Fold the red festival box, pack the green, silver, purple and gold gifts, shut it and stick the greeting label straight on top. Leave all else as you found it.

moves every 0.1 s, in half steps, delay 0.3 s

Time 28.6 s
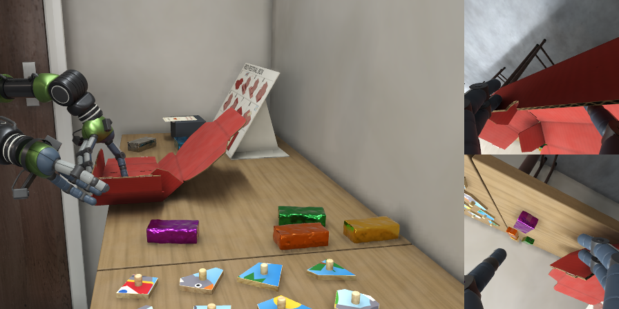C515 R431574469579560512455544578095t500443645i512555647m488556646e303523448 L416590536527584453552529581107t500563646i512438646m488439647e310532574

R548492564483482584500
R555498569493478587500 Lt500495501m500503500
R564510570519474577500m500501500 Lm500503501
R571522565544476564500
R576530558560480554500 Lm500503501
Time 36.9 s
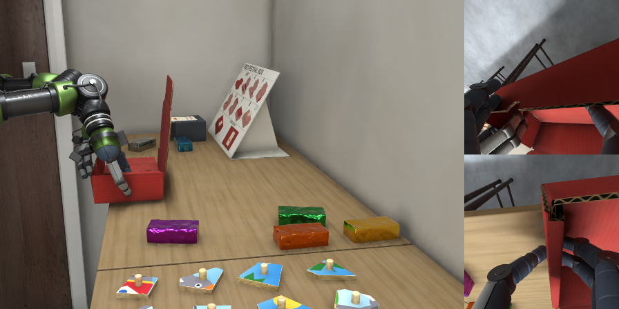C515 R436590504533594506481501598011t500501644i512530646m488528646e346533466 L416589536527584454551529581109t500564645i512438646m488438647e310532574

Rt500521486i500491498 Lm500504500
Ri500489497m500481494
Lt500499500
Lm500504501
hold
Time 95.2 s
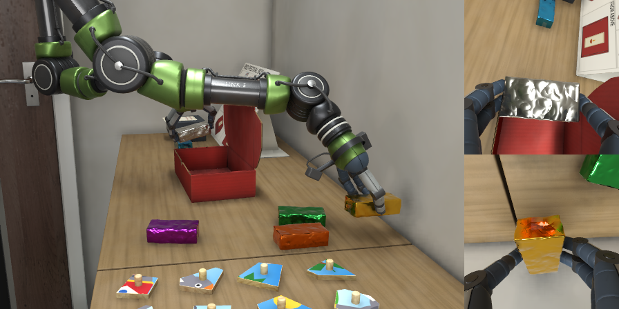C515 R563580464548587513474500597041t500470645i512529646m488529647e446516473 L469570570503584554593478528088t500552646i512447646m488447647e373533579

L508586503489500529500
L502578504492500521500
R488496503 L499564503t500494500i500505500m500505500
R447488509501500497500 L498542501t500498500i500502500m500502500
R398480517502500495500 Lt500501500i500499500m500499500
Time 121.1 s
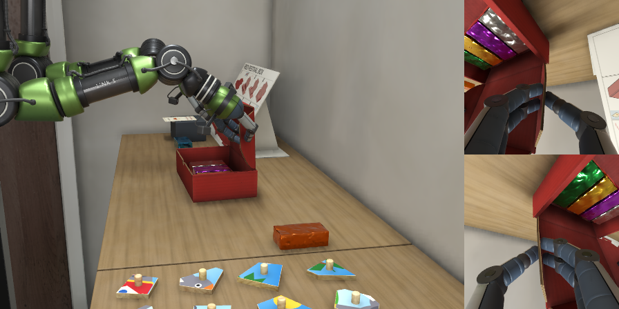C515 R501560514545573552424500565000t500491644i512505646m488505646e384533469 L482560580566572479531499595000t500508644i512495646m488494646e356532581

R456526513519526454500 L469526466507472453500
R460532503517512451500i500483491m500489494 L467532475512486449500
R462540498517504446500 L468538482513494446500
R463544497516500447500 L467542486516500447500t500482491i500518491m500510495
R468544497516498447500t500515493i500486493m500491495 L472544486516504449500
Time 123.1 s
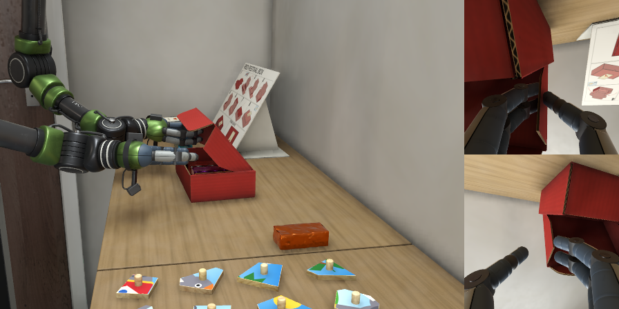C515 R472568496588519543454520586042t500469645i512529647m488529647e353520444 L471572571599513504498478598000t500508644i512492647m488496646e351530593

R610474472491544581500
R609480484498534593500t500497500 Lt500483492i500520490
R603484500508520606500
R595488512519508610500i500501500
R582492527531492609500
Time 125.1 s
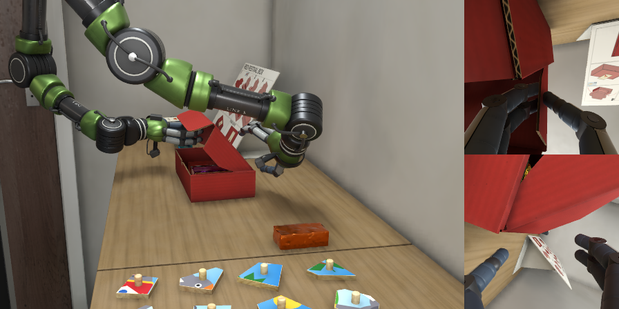C515 R508573532447520582457410495088t500446645i512552647m488552647e450513478 L471572571599513505498478598000t500508644i512492647m488496646e351530593

hold
hold
R486502498500502500500t500503500i500498500m500498500 L496502500t500486493i500519490m500508496
R473506494t500504500 L490502498500502500500t500494498i500508497m500503499
R473506493500502500500t500513500i500490500m500491500 L488500497t500501500i500499500m500499500
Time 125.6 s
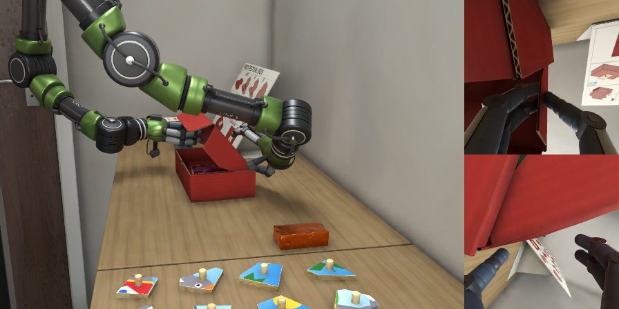C515 R505574536447520582457410494088t500446645i512552647m488552647e448515479 L471572571599513505498478598000t500508644i512492647m488496646e351530593

R480502494500502500500t500502500i500498500m500499500 L482500495t500502500i500498500m500498500
Rt500511500i500491500m500491500 L460496489t500503500i500497500m500497500
R495500498t500496500i500502500m500501500 L434492484t500503500i500496500m500496500
Ri500502500 L409488478t500511500i500489500m500486500
Rt500493500i500503500 L398486474497500499500t500506500i500496499m500493500
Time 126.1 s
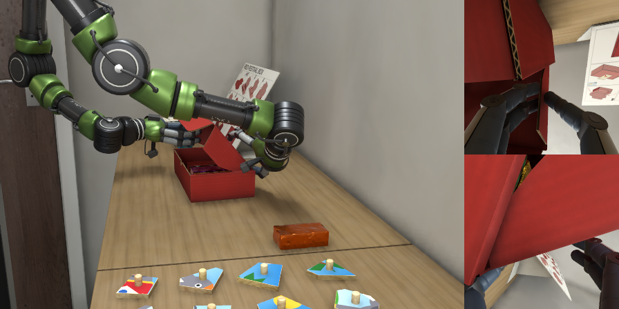C515 R502575535448520583457410494075t500455646i512546647m488547647e442519478 L468572570599513504499478598003t500512645i512490647m488494646e350529595

Rt500497500 L404482477481498497500t500511501i500490500m500487501
Ri500502500 L423474480460496494500t500511501i500489500m500487501
L462464469432492489500t500509500m500488500
L498458452408490487500t500505500
L521456440395488486500
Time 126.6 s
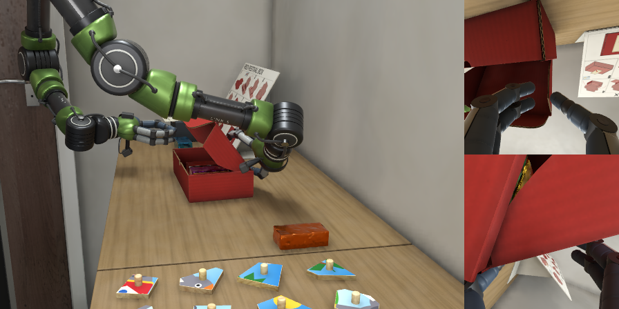C515 R502575535448520583457410494080t500451646i512549647m488548647e443518478 L451570566599513504499483599024t500522645i512481647m488482647e349527607

Ri500499500 L529458434390488484500
L531462433390488484500
Ri500498500 L531468433390490484500
L532476431390490484500
Ri500497500 L536482424390490484500
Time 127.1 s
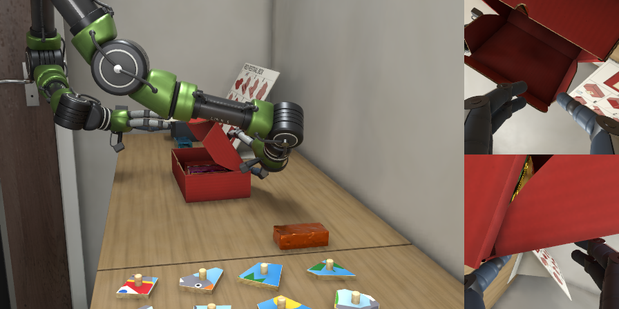C515 R502575535448520583457410494081t500451646i512550647m488548647e443518478 L452561554600505506493556582040t500529645i512472647m488472646e354527608

L545492405390490484500
L554504392399490486500
Ri500497500 L548520412430494490500
R496500500501498497500i500496500 L535530447463498495500
L519540483
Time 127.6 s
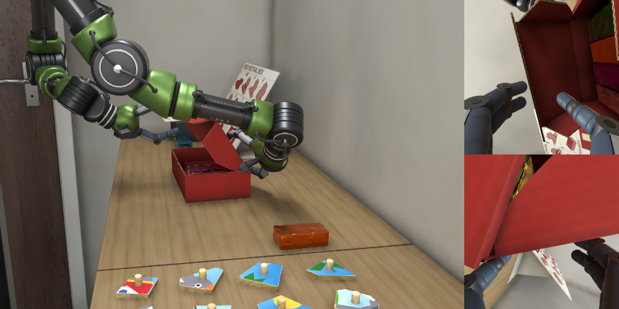C515 R502575535448520583457410494081t500451646i512550647m488548647e443518478 L459557539599500511497597523040t500529645i512472647m488472646e357529602

L510540498497502503500t500499500i500501500
R496500500499500498500i500496500 L501538502495504522500m500502500
R496500500499500498500i500496500 L494532501488508543500m500501500
R496500500499498494500i500496500 L492524501478512569500t500496499i500504499m500504499
R494500501499492487500i500497500 L490516502472514583500t500495499i500505499m500505499
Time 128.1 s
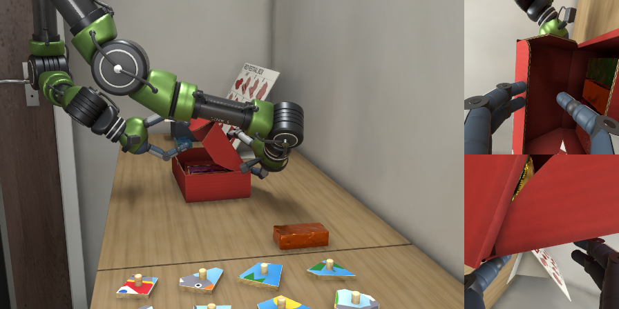C515 R501575535447520583457410494080t500451646i512549646m488548647e443518478 L466564530599501513499600499040t500529645i512472647m488471646e362532593

R491502500497486479500t500501500 L491516500471514577500t500495499m500507499
R490504498498482470500i500498500 L490524498478512558500t500495499i500504499m500507499
R488506499497480464500t500504500i500496500m500497500 L489534496487508534500t500503501i500498501m500501501
R486508498495480460500t500507500i500492501m500494500 L489542496
R484508498496482462500t500511499i500488500m500492499 L490542498
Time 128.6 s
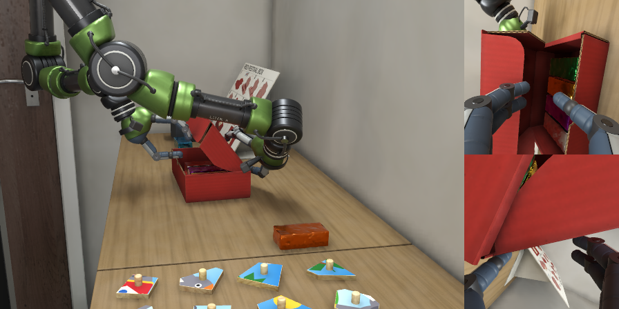C515 R501575535445524580451413493080t500451646i512549646m488548647e441519478 L464570531588548502453587486031t500524644i512476646m488475646e360532591

R485508496497484464500t500498500i500494501m500501500 L493540499500500500500i500498500m500494502
R485512496498486466500t500495500i500494500 L494542501503500492500t500508502m500493502
R489512496497488469500t500494500i500493500m500504500 L494544501507500481500t500514504m500491502
R488514497498490472500i500492501 L494540501509500476500t500521506m500489502
R490512498499492474500i500491501 L489534500510500478500t500529508m500489502
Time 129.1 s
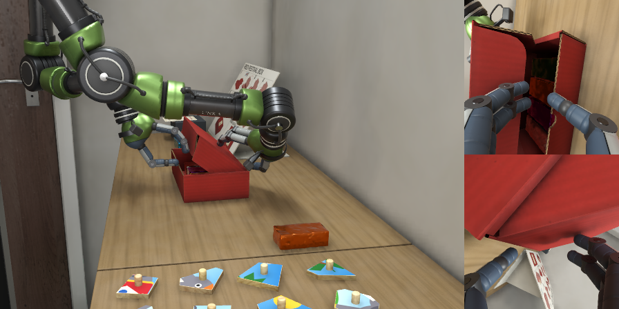C515 R499576535444540572432427488072t500457645i512550646m488543647e436522479 L462577530583556497444581484020t500514641i512475647m488480646e360532589

R493512499500494476500i500491501 L487530501506500484500t500536510m500490502
R493510499499494474500i500493500 L485520505505500491500t500532508m500490502
R493510499498494472500t500504500i500496500m500497500 L467470519t500502500m500492501
R490512498498494466500t500508500i500492500m500494500 L446430542t500491498
R488514497499494463500t500512499i500489500m500491500 L446402575t500489498
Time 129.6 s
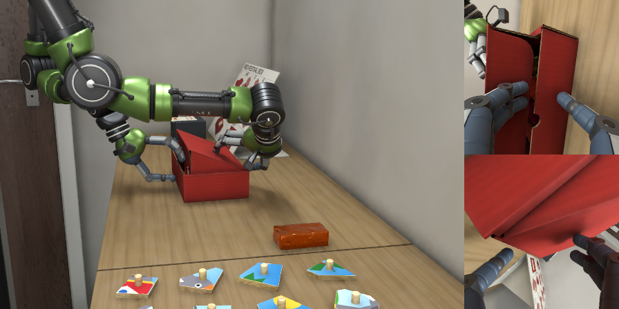C515 R498579534449552568421441485078t500453645i512551647m488546647e428526478 L460584529590544500456589488047t500538647i512474647m488474647e358531593

R488514499500494461500t500498500i500493500m500501500 L463394602504498498500t500496499i500501500m500498500
R493512499501494464500i500494500 L489402626508494503500t500498499i500502500m500504499
R497510499502496471500i500494500 L512414637511492506500t500493498i500506499m500510498
R499508498i500493500 L528426645513490509500t500499500i500501500m500502500
R501502497501500493500t500495500i500496501m500505500 L534434649514488511500t500493499i500505499m500505499
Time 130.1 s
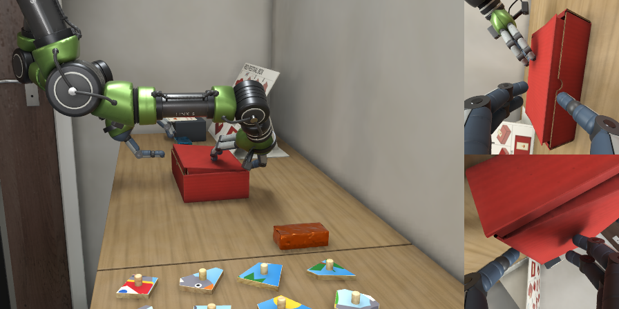C515 R496581534458562566411459482068t500459645i512548646m488541647e421528477 L452568542590544500457589488041t500529646i512474647m488469647e348528602

R504496498499500513500t500494500i500498501m500506500 L534440654515486513500t500501501i500498500m500500501
R510484498500502529500 L532444654514486516500m500501500
R517454488501502526500i500499500 L526450659512486517500
R518432477500500515500i500502500 L520454662508486518500
R512438477i500503500 L509462667506486517500
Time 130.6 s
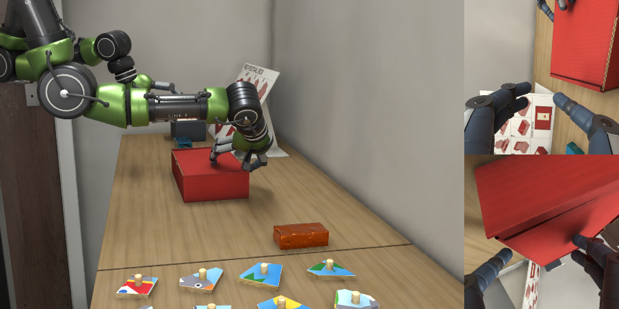C515 R496581534461564566409463482080t500451645i512547647m488548647e417530477 L457554573586550510450586493031t500524645i512478646m488475647e336526591

R504462485 L499468667504488514500
L488478668501488513500
R499496498500500500500 L476488666500488509500
L462502664499488507500
L447516660497490503500
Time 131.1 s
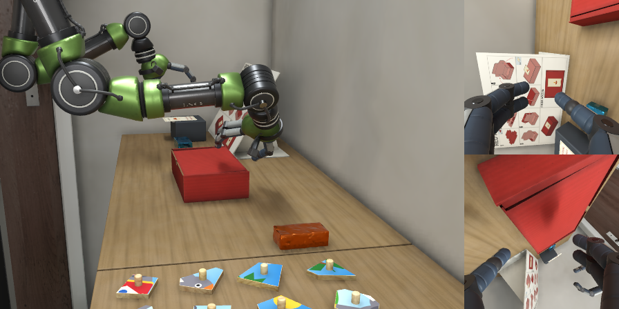C515 R499571531455560566413455482083t500449645i512549647m488550647e424528477 L461546607578559519441580492034t500526645i512476646m488475647e349530574

L430530650495492504500
L416542639492494506500
L402556623490496507500
L392568610490496507500
L384578598
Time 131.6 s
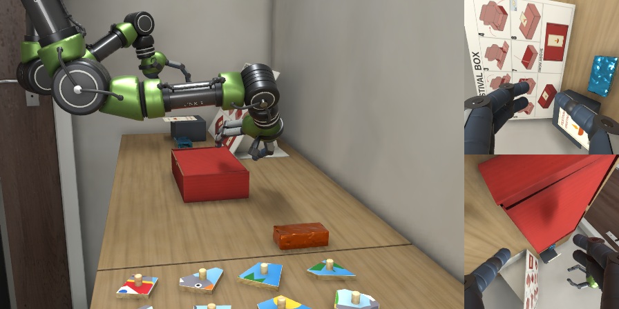C515 R499571531455560566413455482083t500449645i512550647m488550647e424528477 L452548640575563521439578486034t500526645i512476646m488475647e364533574

L385578585495498504500
L415558556
L451532529
hold
hold
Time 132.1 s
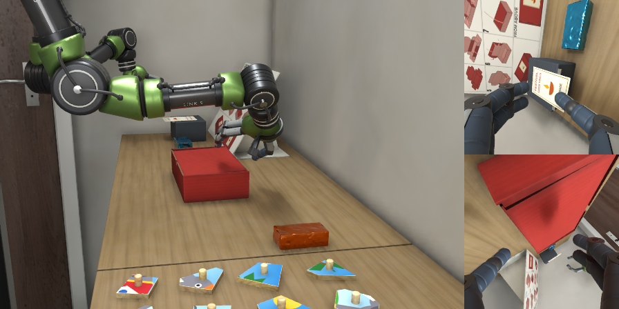C515 R499571531455560566413455482083t500449645i512550647m488550647e424528477 L428563663573566518437575481034t500526645i512476646m488475647e370533577

hold
hold
hold
hold
R497498499
hold
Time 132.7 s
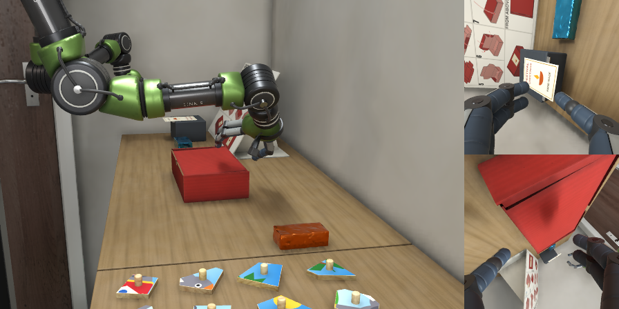C515 R499571531455560566413455482083t500449645i512550647m488550647e424528477 L426565664572567519436574480034t500526645i512476646m488475647e370533577

L497498499
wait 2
R495494489493514508500t500509500i500493500m500491500 L499530503505502478500
R493490479482526515500t500512500i500489500m500488500 L502558505511506456500t500496500i500503500m500504500
R489486472476538520500t500512500i500489500m500488500 L508578507513508441500t500495500i500504500m500505500
R489484470472540521500t500512500i500489500m500488500 L515574509514506443500
R489486470472540521500t500512500i500488500m500488500 L527556512512504457500t500498499i500501500
R493486470472540521500t500512500i500488500m500488500 L539538513508500474500t500494498i500504499m500505499
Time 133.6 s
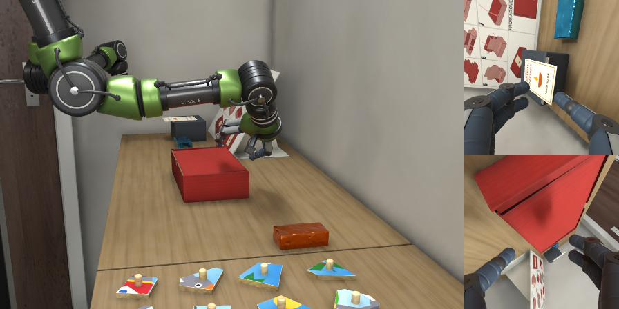C515 R499570529458562567414450492067t500458645i512542647m488541647e422528477 L427570664581555518447583484031t500525645i512477646m488477647e369533575

R493488470472540521500t500512500i500487500m500488500 L533518509503500488500t500496500i500504500m500505500
R491488471473540523500t500512500i500487500m500488500 L520506504
R491486471473540523500t500511500i500487500m500488500 Lt500498501i500503501m500504500
R490486469473540523500t500504499i500496499m500497499 Lt500497501i500503501m500504501
R491484471472540521500t500503500i500496499m500497500 Lt500496500i500504500m500505500
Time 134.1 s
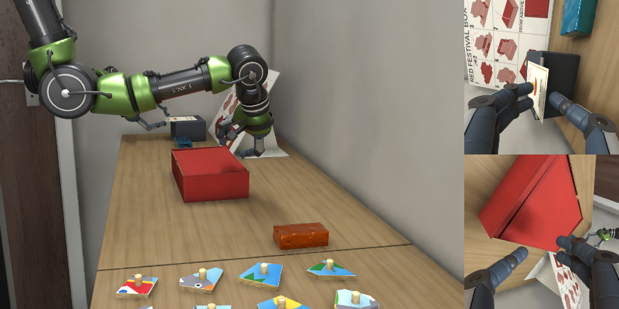C515 R497568522468570564428438531029t500477646i512524647m488523647e418529476 L433579667593533519469594490018t500518645i512482646m488484646e369533574

R492486473474538520500t500503499i500497499m500498499 L497498499t500495500i500505500m500505500
R494490481481526515500t500508497i500493498m500494498 L497490499t500495500i500505500m500506500
Rt500501500i500499500m500499500 L497480499t500495500i500505500m500505500
Rt500504499i500497499m500497499 L497458499t500495500i500505500m500505500
Rt500497502i500501501m500501501 L497436499502500499500t500495500i500505500m500504500
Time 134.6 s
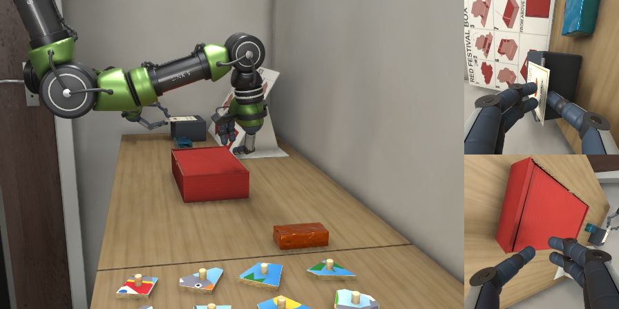C515 R496565516474577559450437560013t500485644i512515646m488515646e419529477 L433579667593533519469594490007t500512645i512487647m488490647e369533574

R497498499500500500500t500501500i500498500m500499500 L495408498t500496500i500505500
Rt500497501i500501501m500501501 L492396497t500497499i500501499m500503499
Rm500500501 L492418497t500493496i500504497m500506497
L497454497t500489494i500508496m500510495
R499500498 Lt500488494i500509496m500510495
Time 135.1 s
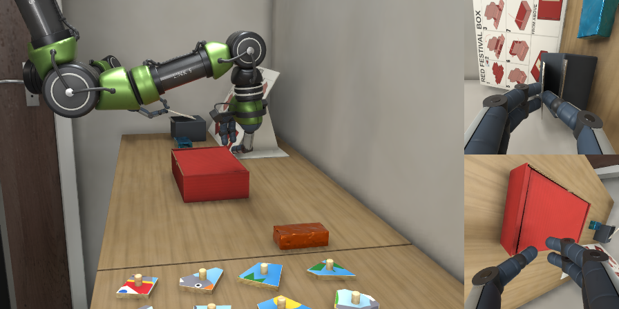C515 R496565516474577558452438562010t500486645i512513646m488514646e419529477 L433565667593533519469595491000t500508646i512493647m488494647e369533573

Li500510496m500510495
Li500509496
hold
L516490477497500512500
L547472439491502535500
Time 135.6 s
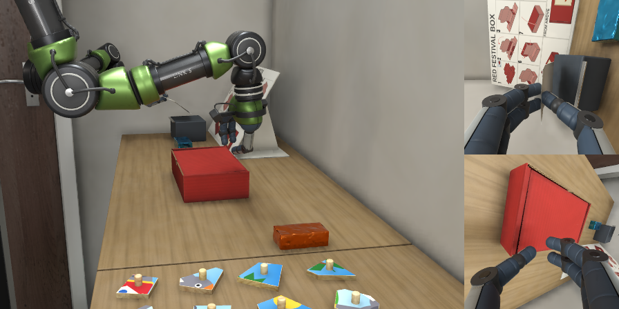C515 R496565516474577558452438562013t500484645i512514646m488515647e419529477 L433560667593532519469595491000t500507645i512493646m488495646e369533573

L573458399488502551500
L584456374488502556500
L580464361490502546500
L574474353496502530500
L565484343499502518500
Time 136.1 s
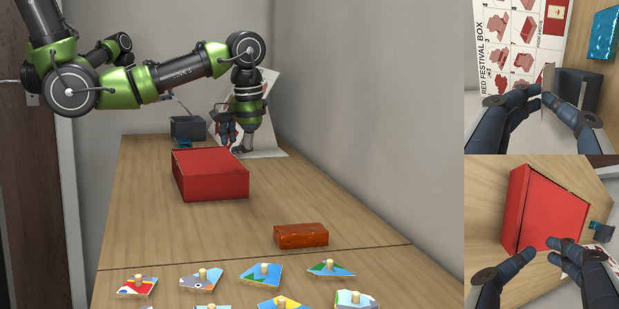C515 R496565516474577558452438562013t500484645i512514646m488515647e419529477 L441556656585551516451586487000t500507645i512493646m488495646e368533573

L557492338500504509500
L551498336
L546506334498506496500
L541512332501506488500
L534518333504506480500
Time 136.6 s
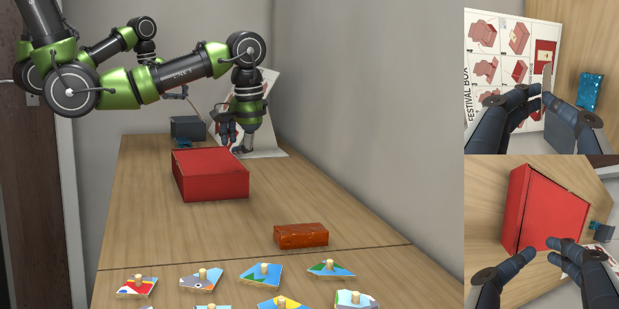C515 R496565516474577558452438562013t500484645i512514646m488515647e419529477 L455552625573567515435574486000t500507645i512493646m488495646e361532572

L529522331506506473500
L526526330508506468500
L524528329508506464500
L522532330509506461500
L520534331510506458500
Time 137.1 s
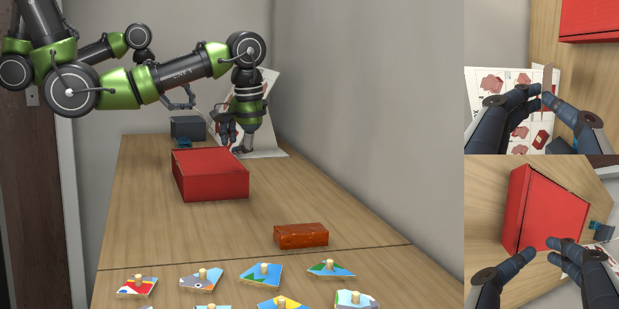C515 R496565516474577558452438562013t500484645i512514646m488515647e419529477 L464555586581556515444583491000t500507645i512493646m488495646e345529580

L519536329512506457500
L517536334511506460500
L515538344509504465500
R493504523 L508544378504504480500
R481514565 L501550425498504505500
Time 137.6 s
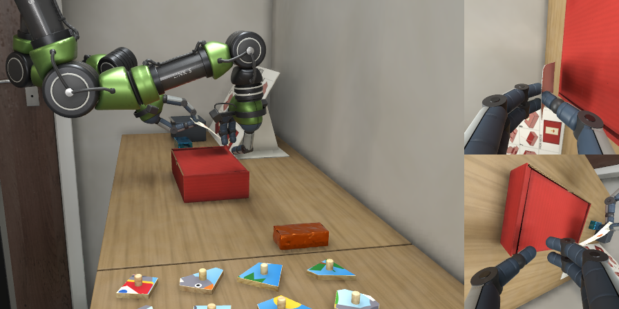C515 R496565516474577558452438562013t500484645i512514646m488515647e419529477 L469561555593532517467595499000t500507645i512493646m488495646e349530593

R472524603 L494552468492502530500
R466530623 L490546493485502550500
R470532612 L491536500482500563500
R477532585 L493524499481500570500
R486534552 L497514497483502560500
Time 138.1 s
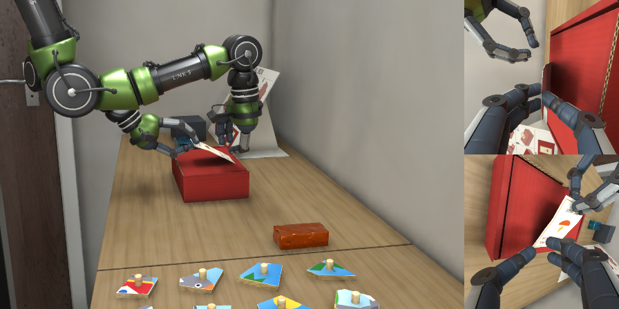C515 R493568527474577558452438562013t500484645i512514646m488515647e418529479 L470570535594530516469595500000t500507645i512493646m488495646e362532589

R494536525 L498506496489502538500
R495528509
R496516502 L497498497
hold
Rt500499501
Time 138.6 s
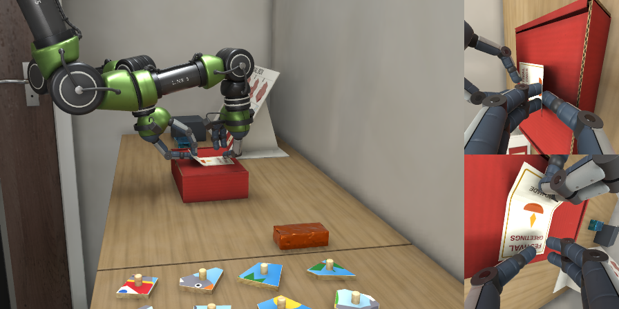C515 R490576541474577558452438562013t500484645i512514646m488515647e418529484 L469576535574566510434575490000t500507645i512493646m488495646e369533581

R497502499500498500500
hold
Rt500497502
Lt500492496i500506497m500508496
R498506501t500496502 L500496500t500497499i500502499m500503499
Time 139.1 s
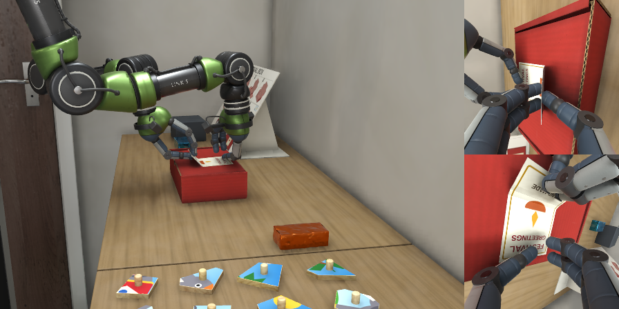C515 R490577541474577558452438562011t500486645i512514646m488515647e418529483 L469576535574567510434575490000t500507645i512493646m488495646e369533581

R498510501t500495502 L501494502t500501500i500499500m500499500
L503492501t500502500i500498500m500498500
Rt500493502 L505492502t500500499i500499500m500499500
R496508502t500492502 L507488501t500501500i500498500m500498500
Rt500490503 L507486501t500503500i500496500m500496500
Rt500489503 L502488499t500514500i500487500m500486500
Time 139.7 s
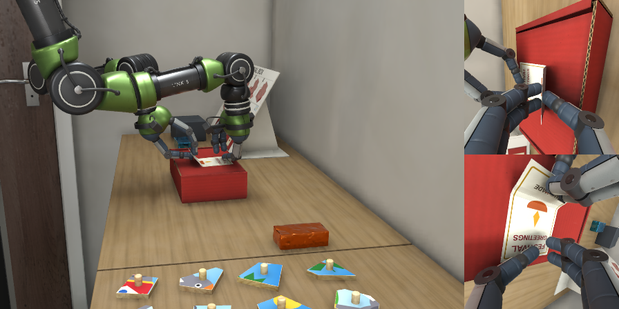C515 R490577541474577558452438562008t500489644i512514646m488515647e418529484 L469575535574567510434575490000t500509645i512492646m488494646e370533581

Rt500488504 L495492498t500517499m500485500
Rt500487504 L490496498t500515499i500490501
Rt500487504 L486498498t500510499
Rt500486504 L483498497t500504499
Rt500485504 L479496496t500501499
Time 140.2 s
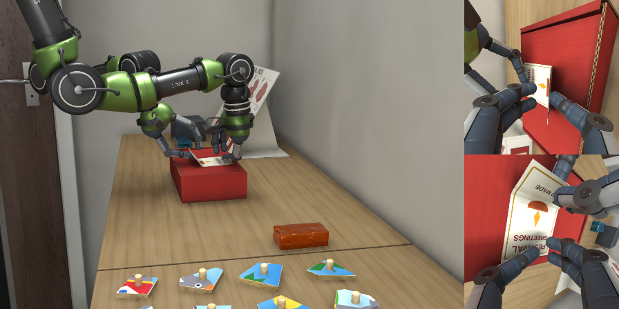C515 R490577541474577558452438562008t500489644i512514646m488515647e418529484 L470573535574566510434575490026t500525646i512481646m488482646e370533580

Rt500484505 L481496497501500502500t500498499
Rt500483505 Lt500497499
Rt500482505 Lt500495499
Rt500481505 L493498499t500495499
Rt500480505 Lt500495499
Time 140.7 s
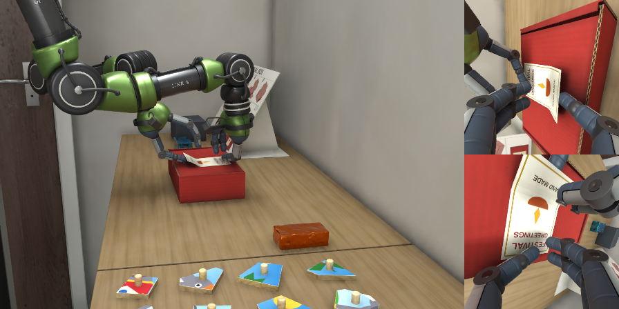C515 R490577541473577558452438562008t500489644i512514646m488515647e418529484 L469573535574566510435575490036t500530645i512478647m488478646e369533581

Lt500496500
Rt500479505 Lt500496500
Rt500478505 L493498499
L493500499t500497500
Rt500477505 L492500497
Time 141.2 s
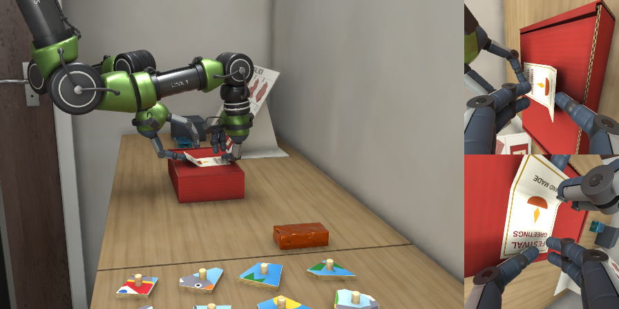C515 R489577541473577558452437561009t500488644i512514646m488515647e418529484 L468573535574566510434575491030t500525645i512478647m488478646e369533581

L492500497
Rt500476506 L493500499t500500499
Lt500501500
Rt500476506 Lt500502500
Rt500476505 L500500500
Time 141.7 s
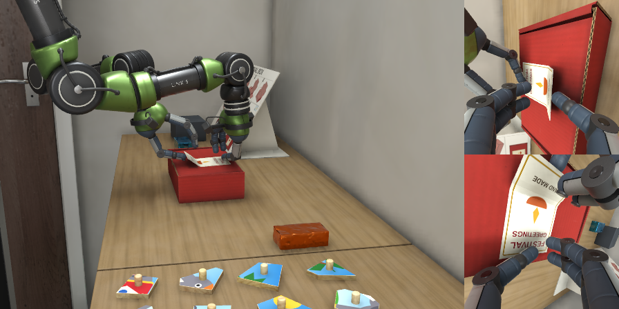C515 R489577541473577558452437561010t500487644i512514646m488515647e418529484 L467573534574567510434575490027t500522645i512478647m488478646e369533582

Rt500475505
hold
hold
Rt500474505
hold
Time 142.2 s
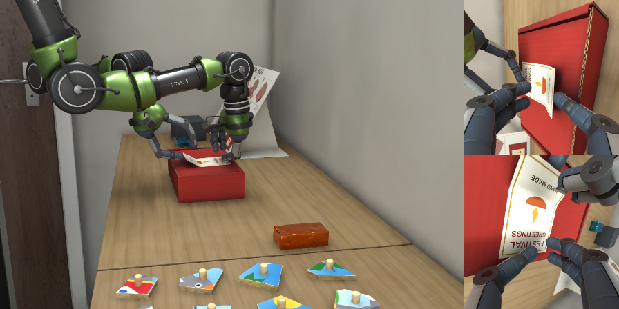C515 R489576541473577558452437561011t500486645i512514646m488515647e418529484 L466573534574567510434575490029t500524645i512478647m488478646e368533582

L502500499
Rt500473505
hold
L502500499
Rt500472504
hold
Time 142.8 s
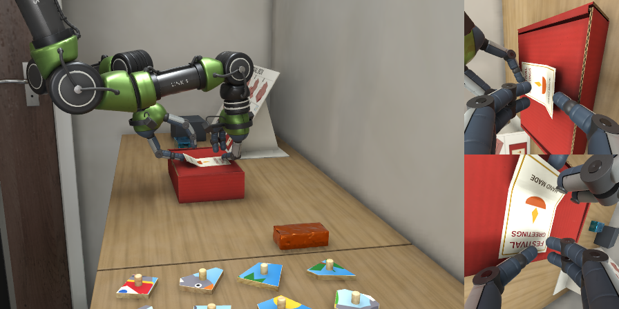C515 R489576541473577558452437561011t500486645i512514646m488515647e418529484 L466573534574567510434575490029t500524645i512478647m488478646e368533582

hold
L490496498t500504500i500495500m500496500
Rt500472504 L475492498
R494510496 L453482508500500496500i500496500
R486508493 L436474524500498491500
